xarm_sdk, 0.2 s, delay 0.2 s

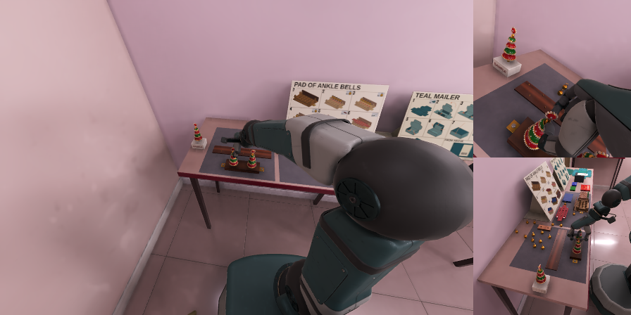R 529 185 90, 0 26 -97, 100 -1 0, 7, tips 17 31 106, 18 62 108, 6 44 70. Base. Camera 21 173 579, 70 0 -71, 0 -100 0
arm.set_servo_cartesian([529.3, 185.4, 90.5, -179.9, -14.9, 89.5])
arm.set_gripper_position(59)
arm.move_thumb(17.3, 31.4, 106.4)
arm.move_index(17.9, 62.1, 108.1)
arm.move_middle(6.5, 44.0, 69.7)
base.move(0.0, 0.0, 0.0)

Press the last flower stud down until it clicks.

arm.set_servo_cartesian([529.5, 187.9, 90.5, -179.9, -16.2, 88.2])
arm.move_thumb(17.4, 31.4, 106.4)
arm.move_index(17.9, 62.5, 108.0)
arm.move_middle(6.5, 44.0, 72.1)
base.move(-0.2, 0.0, 0.0)
